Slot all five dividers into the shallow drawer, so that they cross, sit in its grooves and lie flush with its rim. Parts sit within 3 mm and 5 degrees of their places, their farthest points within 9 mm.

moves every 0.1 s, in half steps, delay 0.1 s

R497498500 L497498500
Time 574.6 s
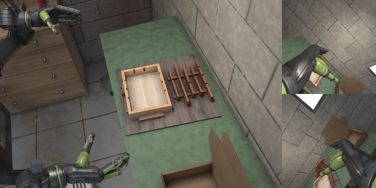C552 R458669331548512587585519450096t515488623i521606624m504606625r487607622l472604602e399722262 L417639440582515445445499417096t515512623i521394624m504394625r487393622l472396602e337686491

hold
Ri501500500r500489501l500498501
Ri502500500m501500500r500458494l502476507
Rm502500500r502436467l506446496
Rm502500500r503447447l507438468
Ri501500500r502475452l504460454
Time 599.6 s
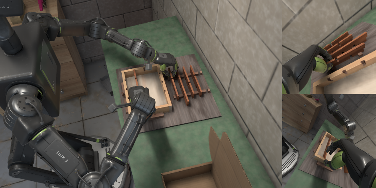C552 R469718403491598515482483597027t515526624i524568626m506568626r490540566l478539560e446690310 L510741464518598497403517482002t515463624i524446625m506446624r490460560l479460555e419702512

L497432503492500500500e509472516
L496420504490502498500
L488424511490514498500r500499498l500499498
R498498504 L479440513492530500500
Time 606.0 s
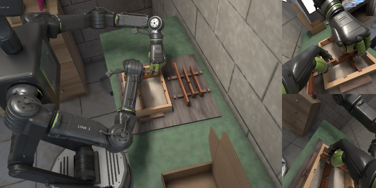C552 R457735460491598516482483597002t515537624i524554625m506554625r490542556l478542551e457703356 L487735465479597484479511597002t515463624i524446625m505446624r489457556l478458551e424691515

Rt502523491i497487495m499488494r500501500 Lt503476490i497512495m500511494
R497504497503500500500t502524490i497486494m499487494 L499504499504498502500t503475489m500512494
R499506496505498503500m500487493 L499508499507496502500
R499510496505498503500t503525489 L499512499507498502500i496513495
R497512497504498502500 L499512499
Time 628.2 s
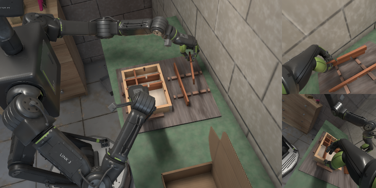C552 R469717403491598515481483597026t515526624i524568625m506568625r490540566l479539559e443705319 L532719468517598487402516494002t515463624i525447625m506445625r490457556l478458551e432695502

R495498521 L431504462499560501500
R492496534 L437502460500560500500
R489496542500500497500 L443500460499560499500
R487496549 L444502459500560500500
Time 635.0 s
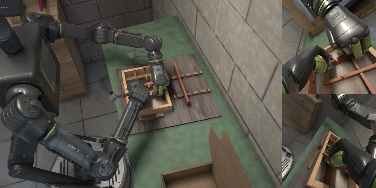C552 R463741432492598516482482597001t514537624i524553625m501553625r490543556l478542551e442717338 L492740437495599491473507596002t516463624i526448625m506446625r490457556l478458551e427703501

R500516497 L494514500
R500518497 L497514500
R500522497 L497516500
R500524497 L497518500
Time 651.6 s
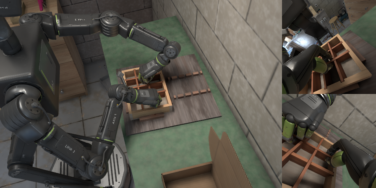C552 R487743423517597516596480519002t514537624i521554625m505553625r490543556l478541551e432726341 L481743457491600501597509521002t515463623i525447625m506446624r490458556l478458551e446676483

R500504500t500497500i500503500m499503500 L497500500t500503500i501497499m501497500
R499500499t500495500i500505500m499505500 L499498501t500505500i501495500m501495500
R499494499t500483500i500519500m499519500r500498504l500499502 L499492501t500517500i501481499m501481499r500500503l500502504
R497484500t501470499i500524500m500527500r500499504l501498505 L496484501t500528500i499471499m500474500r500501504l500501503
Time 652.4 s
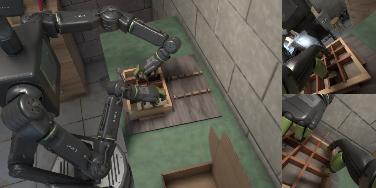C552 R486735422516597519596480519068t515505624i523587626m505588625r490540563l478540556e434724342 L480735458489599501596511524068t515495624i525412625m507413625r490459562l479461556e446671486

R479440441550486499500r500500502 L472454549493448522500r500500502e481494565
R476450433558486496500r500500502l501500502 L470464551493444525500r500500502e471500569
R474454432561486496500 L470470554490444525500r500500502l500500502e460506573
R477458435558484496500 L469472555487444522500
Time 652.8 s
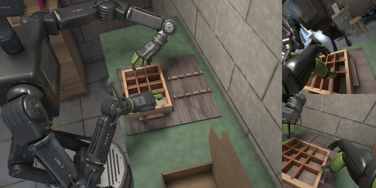C552 R482722411514583554594471519070t515504624i523589626m506589625r490540565l478540558e424721320 L475725468474596488577528557071t514496624i524411625m507410625r490459565l478461558e441669501

R481462445550486496500l500500501 L468472558485444522500r500501501
R485474459538492498500 L470474556483446520500
R494484478523496498500 L468472558482446519500
R498494494 L469474555481446517500
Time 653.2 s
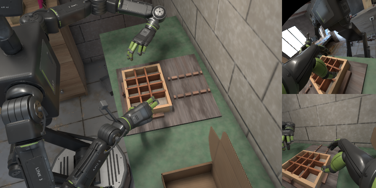C552 R478714401510560579592463517070t515504624i523589626m506589625r490541566l478540559e409710299 L468719480469588465542546578071t514496624i524411625m507410625r490460566l478461559e428671519

L473478545484456515500
L480482531488468511500e444516536
L488490513494482505500e466516519
L494496505499492501500e485512508
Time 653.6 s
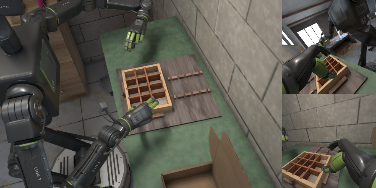C552 R478714401510559580591463516070t515504624i523589626m506589625r490541566l478540559e408708297 L463714488474581447513557581071t515496624i524411625m507410625r490460566l478461559e412674531

hold
L499498499500500500500
R499498499
hold
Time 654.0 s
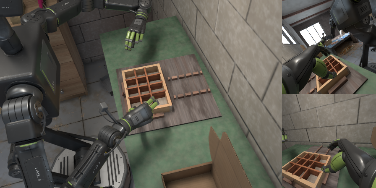C552 R478714401510559580591463516070t515504624i523589626m506589625r490541566l478540559e408709297 L463714488475581446512558581071t515496624i524411625m507410625r490460566l478461559e410675532

hold
hold
hold
hold
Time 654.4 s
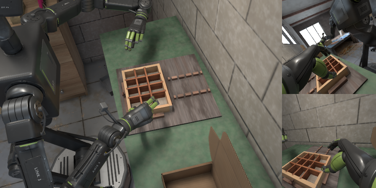C552 R478714401510559580591463516070t515504624i523589626m506589625r490541566l478540559e408708297 L463714488475581446512558581071t515496624i524411625m507410625r490460566l478461559e410675532

hold
hold
hold
hold
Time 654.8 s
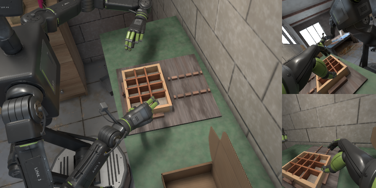C552 R478714401510559580591463516070t515504624i523589626m506589625r490541566l478540559e408708297 L463714488475581446512558581071t515496624i524411625m507410625r490460566l478461559e410675532

done
